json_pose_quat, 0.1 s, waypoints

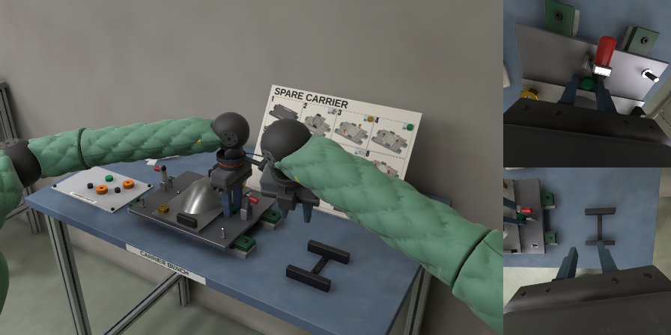R 733 -64 174, 38 10 -92, 25 -97 0, 37. L 821 165 55, 0 0 -100, -100 -5 0, 32. Base. Camera 12 -466 726, 72 51 -48, 57 -82 -1
{"right": {"position": [0.733, -0.064, 0.174], "rotation": [0.027, -0.972, -0.121, -0.200], "gripper": 0.037}, "left": {"position": [0.821, 0.165, 0.055], "rotation": [0.000, -0.726, 0.688, 0.001], "gripper": 0.032}, "base": [0.000, 0.000, 0.000]}

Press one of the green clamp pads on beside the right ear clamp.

{"right": {"position": [0.732, -0.064, 0.175], "rotation": [0.026, -0.972, -0.121, -0.201]}, "left": {"rotation": [0.002, -0.725, 0.689, 0.000]}, "base": [0.000, 0.000, 0.001]}
